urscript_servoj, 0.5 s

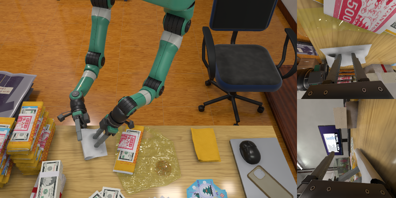R joints -15 29 59 -90 30 8, 569 80 55, 70 71 -3, -12 8 -99, 79. L joints 1 34 88 -155 94 143, 517 102 16, 42 -42 -80, 70 71 0, 32. Torso joints 105. Base. Camera 928 571 998, -57 -31 -76, -50 87 2
servoj([-0.2613, 0.5139, 1.0241, -1.5753, 0.5322, 0.1309]) # right
rq_move(4) # right
servoj([0.0095, 0.5872, 1.5346, -2.7067, 1.6343, 2.4907]) # left
rq_move(153) # left
set_torso([0.105])
set_base([0.000, 0.000, 0.0000])

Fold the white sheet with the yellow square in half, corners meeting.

servoj([-0.2825, 0.4868, 1.0654, -1.6016, 0.5091, 0.0057]) # right
rq_move(1) # right
servoj([0.0441, 0.6242, 1.4925, -2.6683, 1.6745, 2.4127]) # left
